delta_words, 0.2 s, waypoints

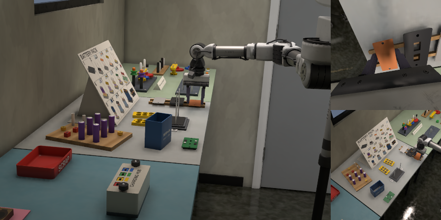R 154 524 1984, 0 100 0, -99 0 12, 50. Base. Camera 548, 1 28 96, 100 -4 0

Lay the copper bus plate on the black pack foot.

R left 2 up 25 near 7 close 10
